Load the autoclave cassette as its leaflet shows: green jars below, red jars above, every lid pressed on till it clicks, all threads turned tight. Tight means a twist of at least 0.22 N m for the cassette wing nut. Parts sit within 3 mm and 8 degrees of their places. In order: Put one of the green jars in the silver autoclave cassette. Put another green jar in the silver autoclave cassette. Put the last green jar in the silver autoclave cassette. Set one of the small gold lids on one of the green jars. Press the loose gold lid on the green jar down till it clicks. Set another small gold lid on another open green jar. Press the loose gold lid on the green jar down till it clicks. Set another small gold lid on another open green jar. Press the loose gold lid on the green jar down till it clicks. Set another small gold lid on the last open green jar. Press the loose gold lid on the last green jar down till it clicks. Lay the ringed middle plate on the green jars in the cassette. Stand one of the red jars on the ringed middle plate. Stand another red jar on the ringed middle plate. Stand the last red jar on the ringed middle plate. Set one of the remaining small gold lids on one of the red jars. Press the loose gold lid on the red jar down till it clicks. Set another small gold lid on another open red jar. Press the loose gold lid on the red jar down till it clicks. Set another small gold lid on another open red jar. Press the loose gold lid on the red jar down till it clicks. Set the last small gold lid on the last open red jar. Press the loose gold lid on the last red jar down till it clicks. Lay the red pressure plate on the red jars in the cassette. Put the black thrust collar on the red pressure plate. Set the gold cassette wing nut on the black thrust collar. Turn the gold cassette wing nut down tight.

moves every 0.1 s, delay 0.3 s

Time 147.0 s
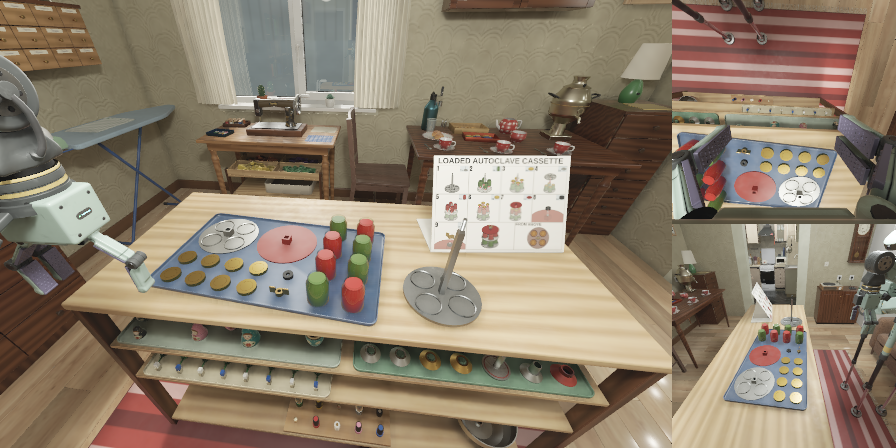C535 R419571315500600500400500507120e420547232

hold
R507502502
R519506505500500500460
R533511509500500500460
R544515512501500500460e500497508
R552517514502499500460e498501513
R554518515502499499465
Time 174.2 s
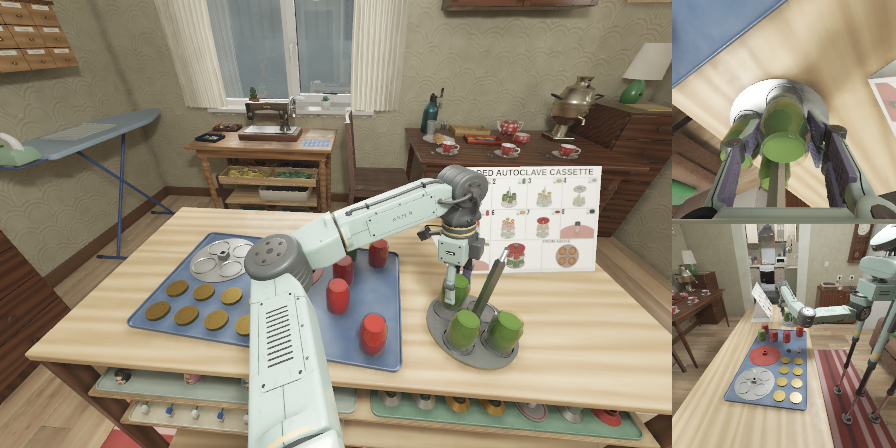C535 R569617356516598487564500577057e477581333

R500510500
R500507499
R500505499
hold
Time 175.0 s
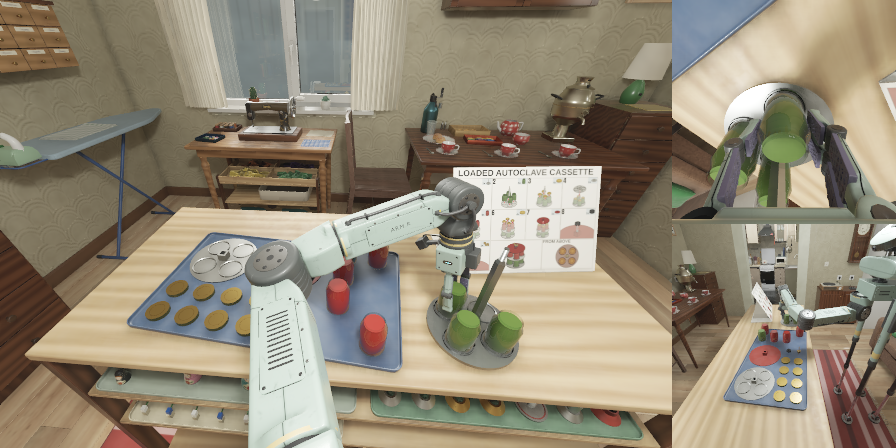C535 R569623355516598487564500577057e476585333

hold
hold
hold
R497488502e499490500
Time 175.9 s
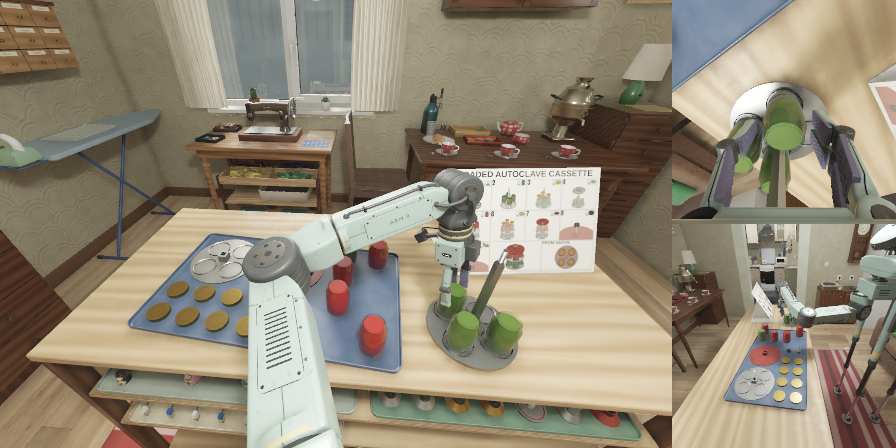C535 R567614357517598487563499577068e476580333

R466481529501500502500e486480492
R460490533501500502500e485480491
R456496536502500502500e484484491
R454501537503500503500e487492493
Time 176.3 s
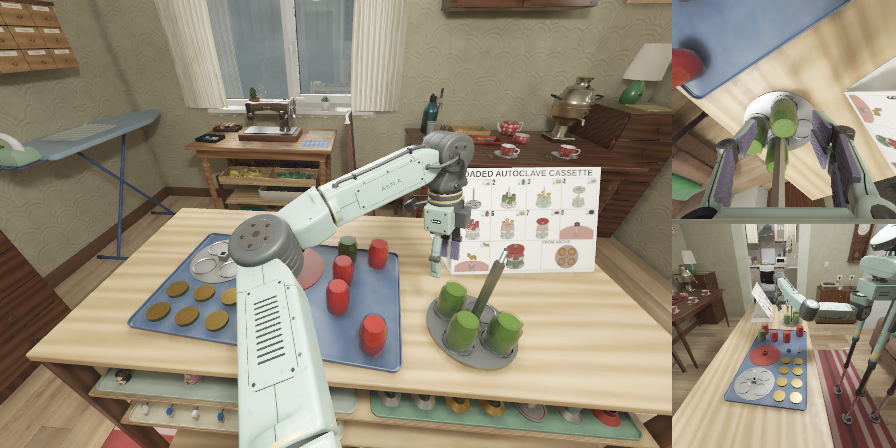C535 R556601366515598488564500577068e472568330

R454506537503500503500e489500495
R452509538503500503500e491503497
R453510537503500503500e493503498
R453512536503500503500e496503500
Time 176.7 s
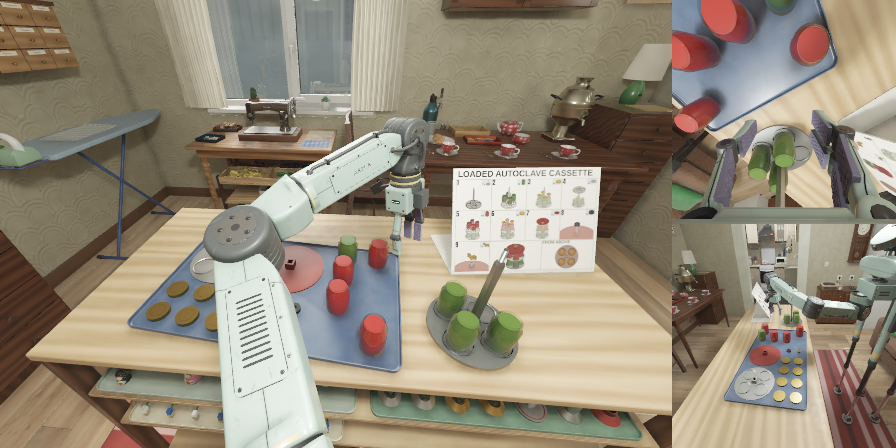C535 R537601381512599491564500577068e466564327

R457513533502500503500e498503499
R462512530502500502500
R472508522
R481506515
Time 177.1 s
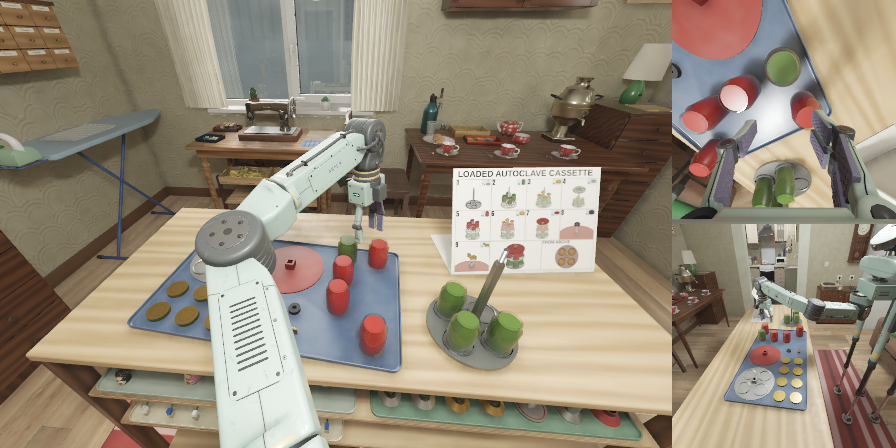C535 R517606397508599493564500577068e465565327

R491503508
hold
hold
hold
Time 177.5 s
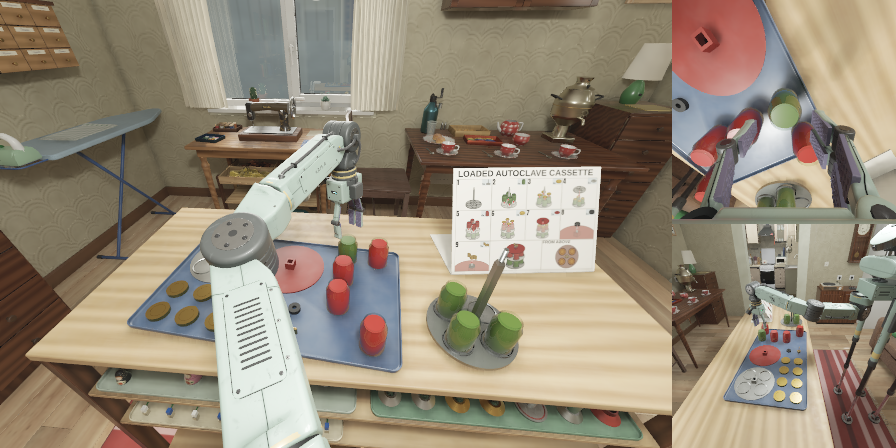C535 R507608404507600494564500577068e466567327

R501512499
R502524499
R503530499
R503527498e495512500
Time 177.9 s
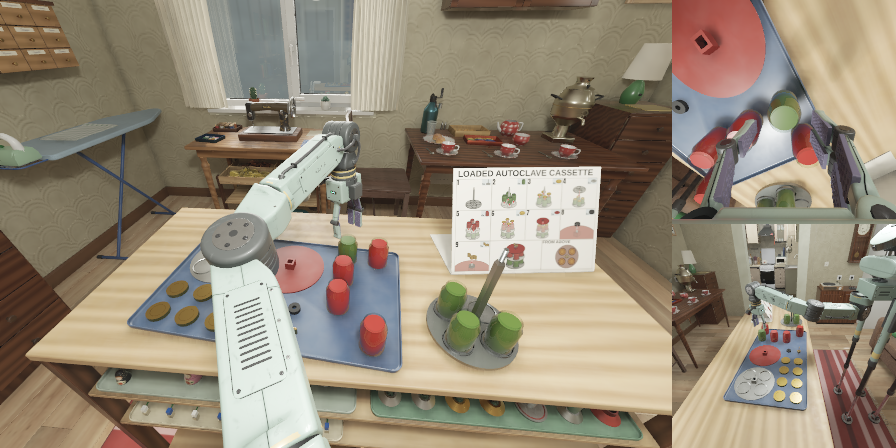C535 R508610404507600495564500577068e465568327

R502523498e496509500
R501519499e497509500
R500513499e497506499
R500508499
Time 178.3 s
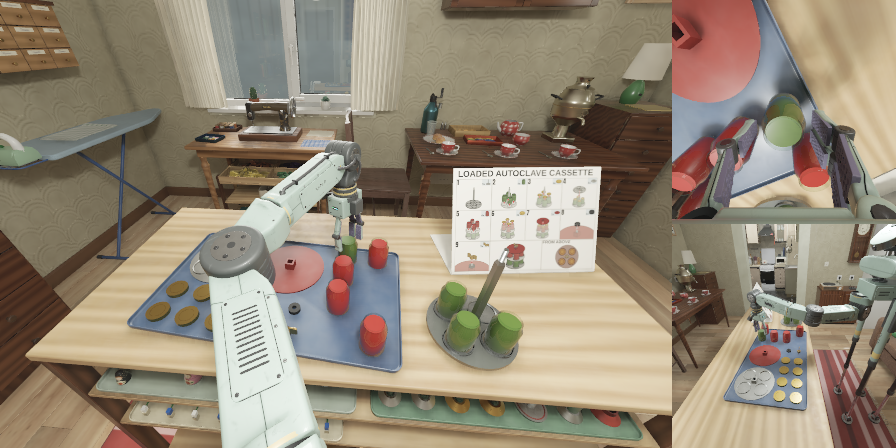C535 R509622403507600494564500577068e463574327

hold
hold
R500500501500500500460
R500500500500500500460
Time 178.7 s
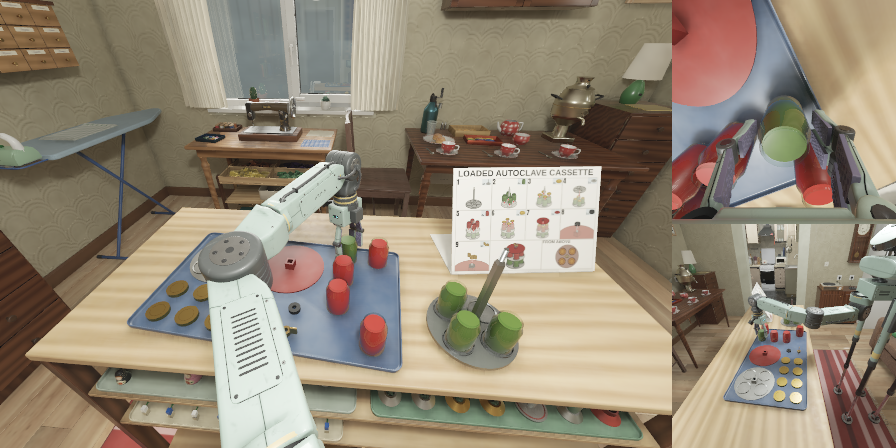C535 R509626403507600495564500577068e462575327

R501500500500500500460
R500500500500500500460
R500500500500500500490
R500500500500500500490
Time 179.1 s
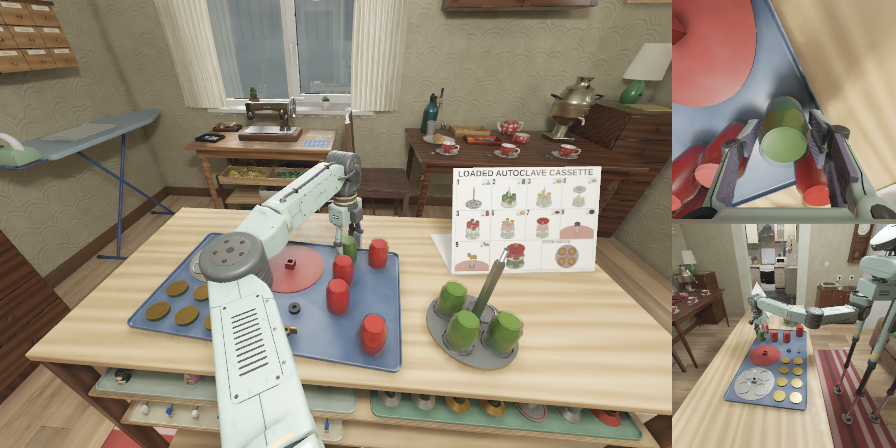C535 R509626403507600495564500577057e462575327

R500500500500500500490
hold
hold
hold
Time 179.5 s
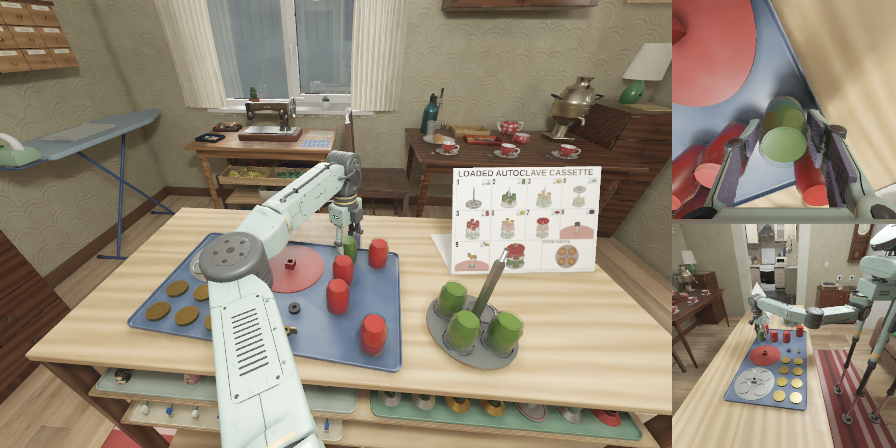C535 R509626403507600494564500577056e462575327

hold
R500485500
R500469500
R502454499500502500500
R505447498500505500500e512471500
R515450495500510500500
R524458490500514501500
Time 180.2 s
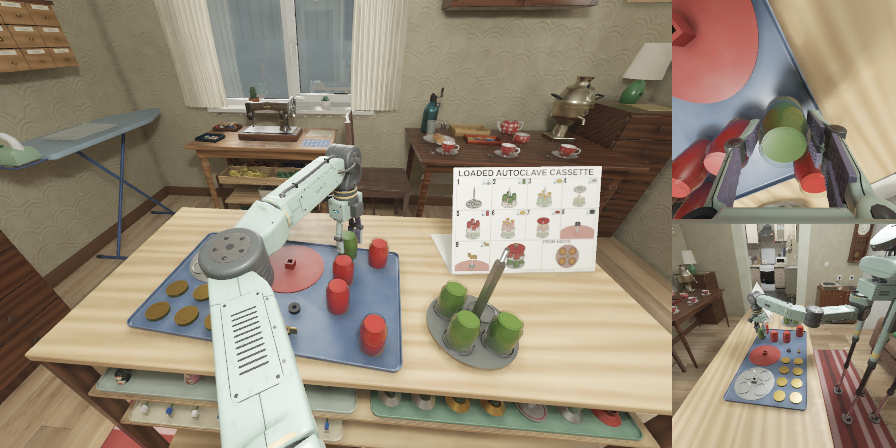C535 R509617403507600494564500577056e464570327

R535469486500518501500
R543477483500521500500e521487504
R548485481500523500500e522492505
R550490480500525500500e524493505
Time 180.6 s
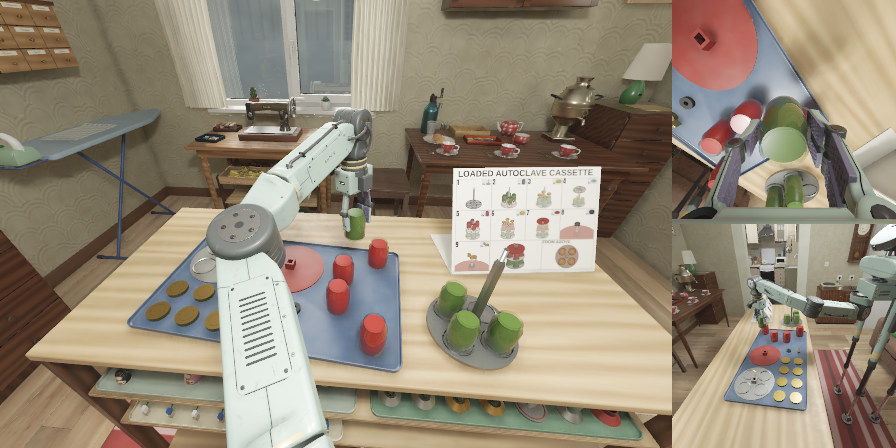C535 R517597400505600494576500565056e471561328

R552496479499527500500e526490503
R550500479499526500500e527490503
R549503480500526499500e526497504
R549506480500527499500e527503505
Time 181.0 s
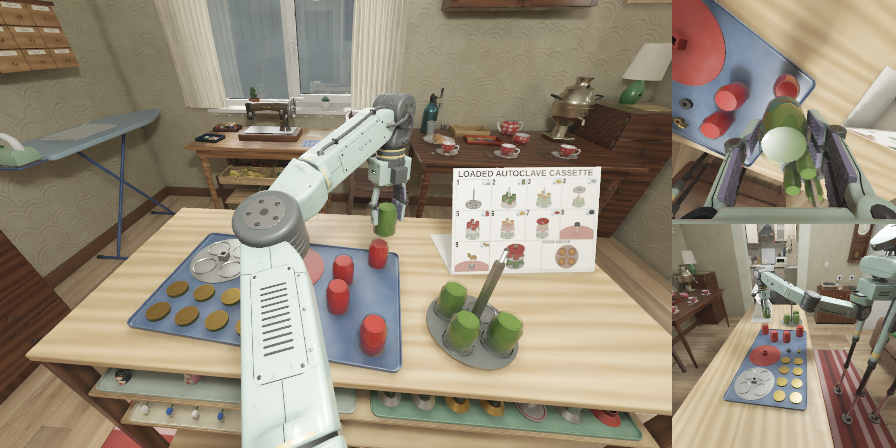C535 R538592391503600492594500533056e482557330

R548509479500526500500e529506505
R549512478500526500500e530507504
R548515478500526500500e530509503
R547518477500525499500e529509503
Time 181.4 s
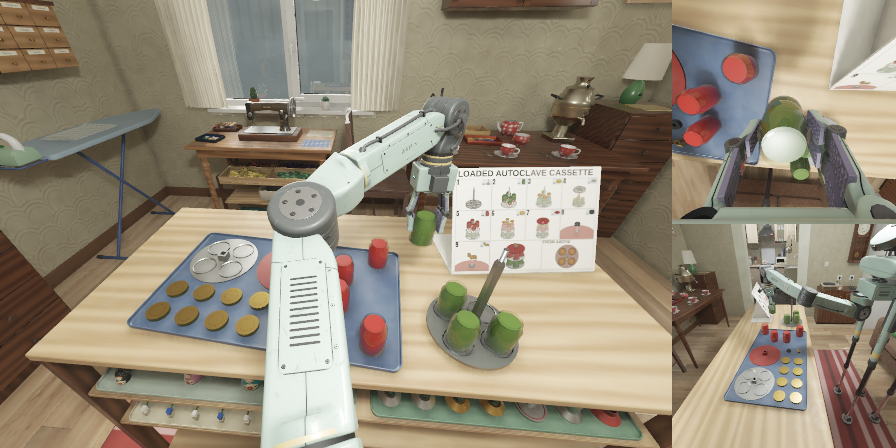C535 R559594382499600491600500494056e494557332

R539523474500522499500e521512503
R534527469500521499500e515514503
R523529466500517500500e505514503
R514529466500513500500e498513503
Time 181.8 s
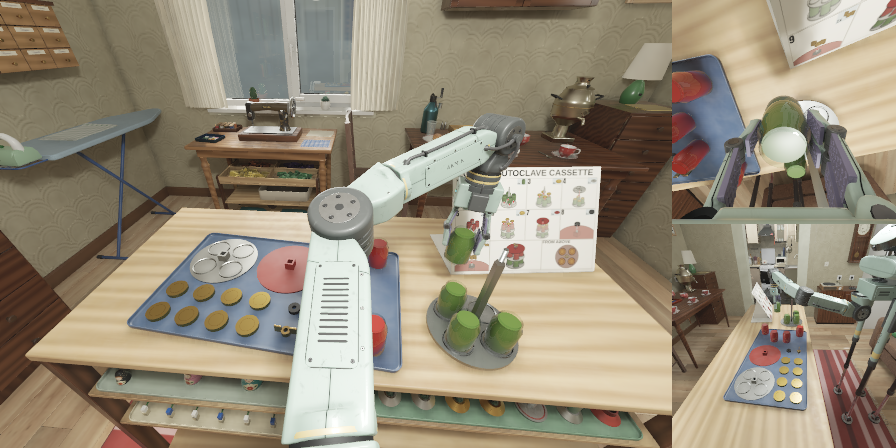C535 R580602373496600492591500457056e506562334

R507523472500508500500e494511502
R503516480e496510502
R500507490e497505501
Re498501500
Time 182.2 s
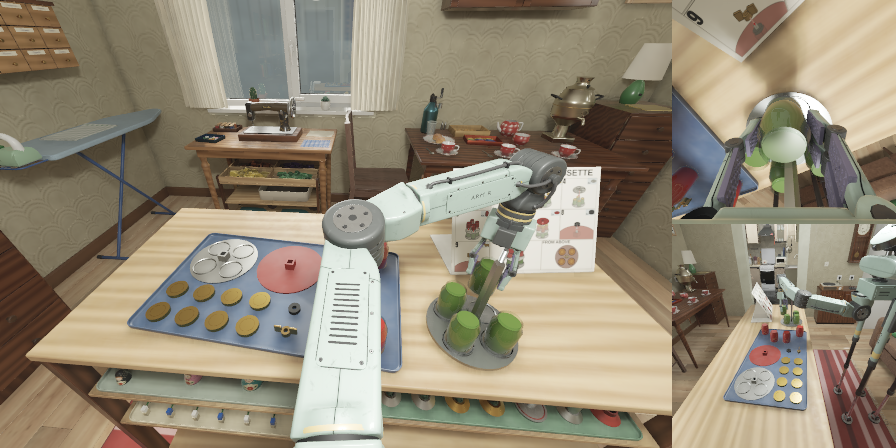C535 R589615358494600494578501437056e507567335

hold
R500498500
R500499500
R500505499
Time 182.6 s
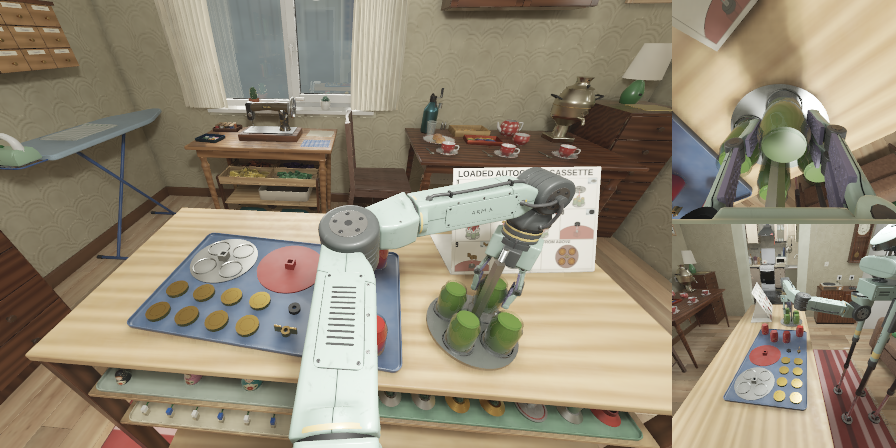C535 R589617355494600494577501436056e506568335

R500511499
R500512500
R500510500
R500507499
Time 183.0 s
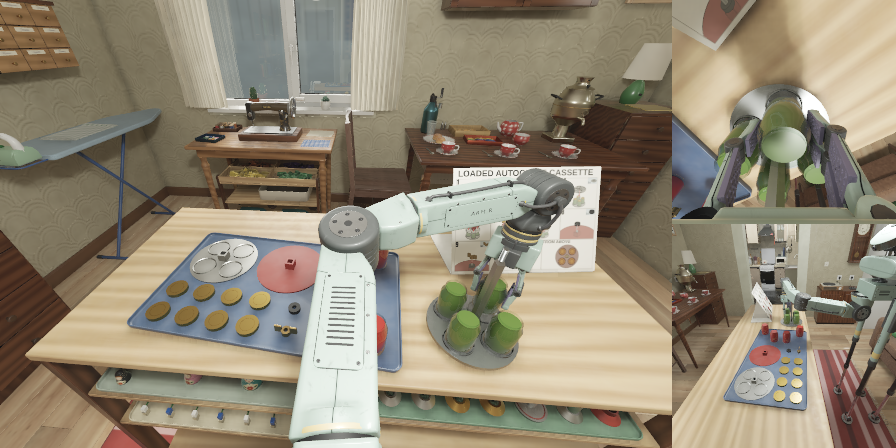C535 R589620354494600494577500436056e506570335

R500504500
hold
hold
hold
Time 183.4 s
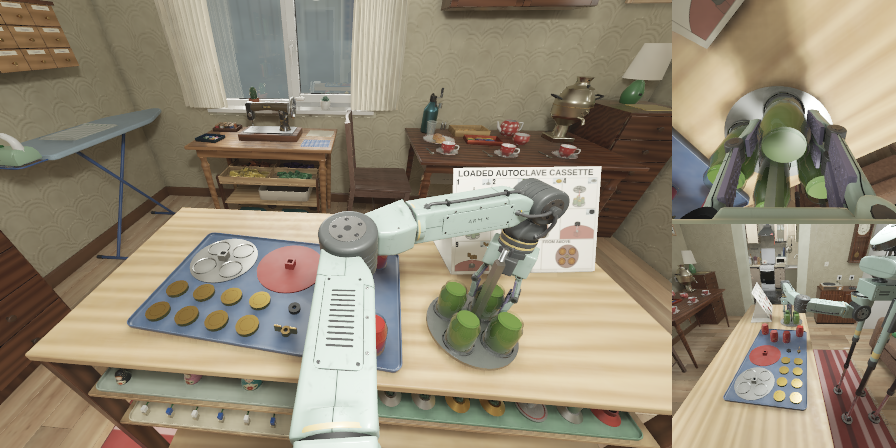C535 R589623354494600494577501436056e506572336

R500500500500500500511
hold
hold
hold
hold
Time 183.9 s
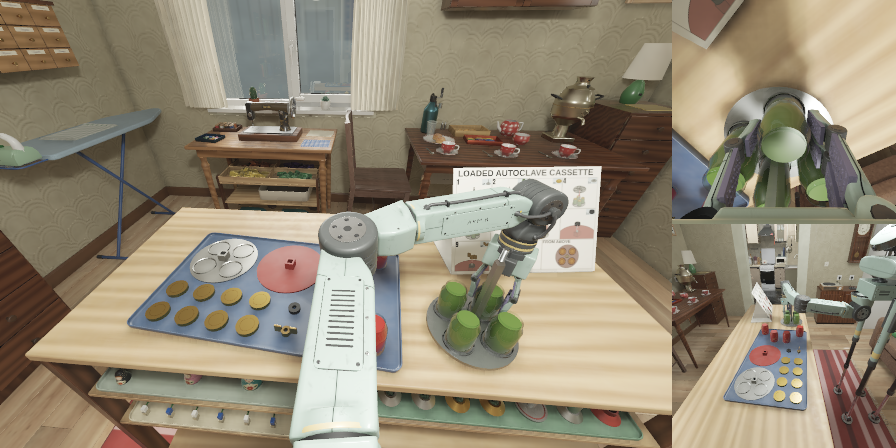C535 R589624354494600494577500436062e506572336

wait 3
R501486500e502491499
R501471502e502483497
R501459503e506478496
R499453506e507477495
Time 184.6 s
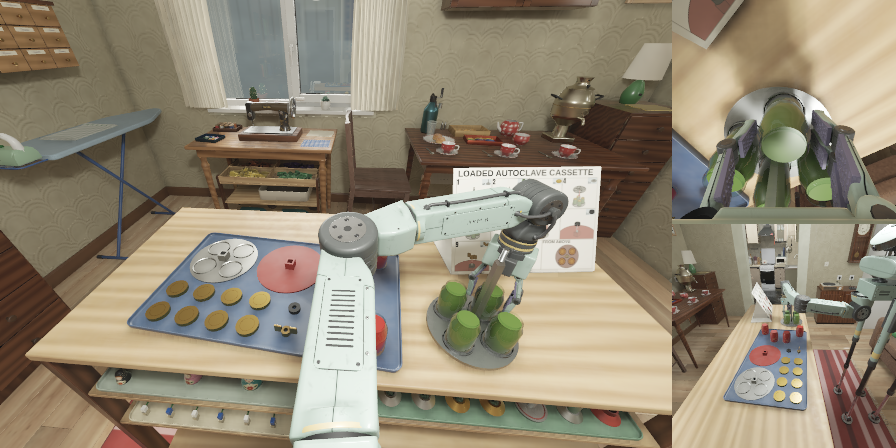C535 R589623354494600493577500436068e506570336

R491457511e500479495
R480463518500500500495e491482496
R467472523500498500500e479487497
R457477524500496499500e469489497
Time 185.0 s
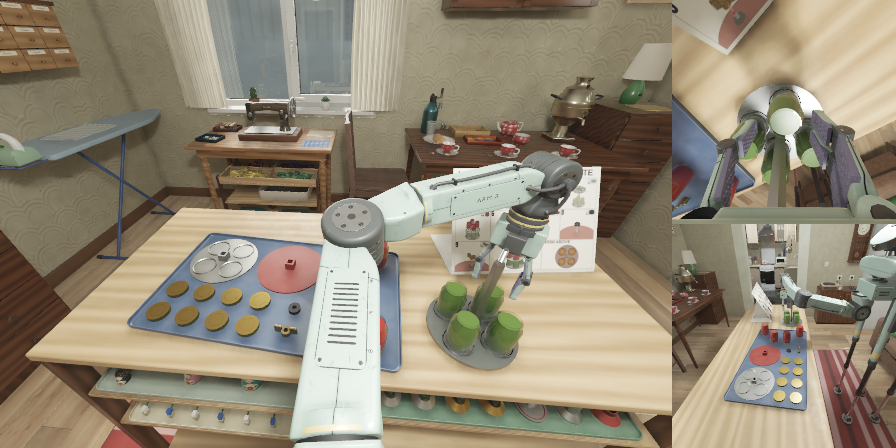C535 R589605357494600494577500436068e507561334

R449484520500495500500e461493496
R446489514501494500500e456497495
R443494507501494500500e450499492
R441499500501493500500e446494486
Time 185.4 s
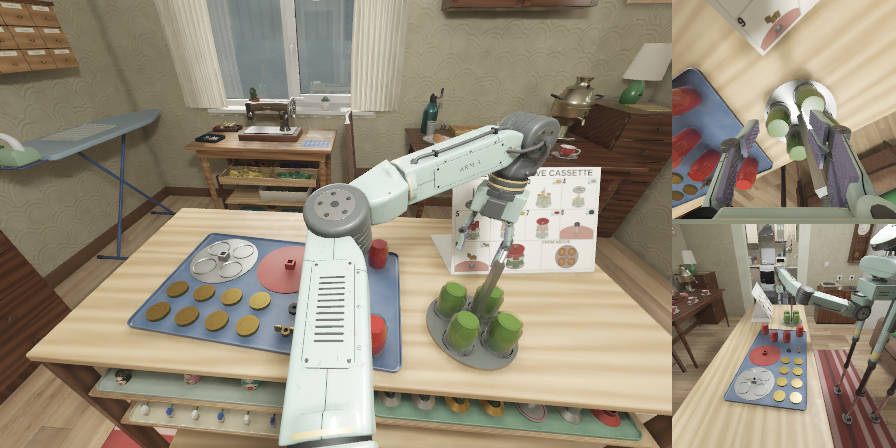C535 R574594366496600493579499439063e495556332

R441502493501493500500e443489479
R440505488500492500500e443494476
R442507486500492499500e445502474
R442510485500492499500e447507472
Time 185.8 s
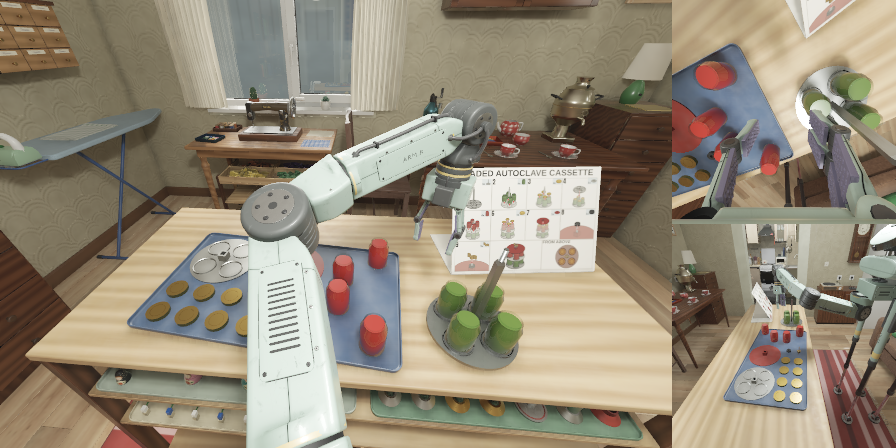C535 R549592368497600495585500448063e471554326

R441511484500492500500e450509469
R442513484500492500500e453511466
R442515485501492500500e456513463
R443516487501492500500e461504458
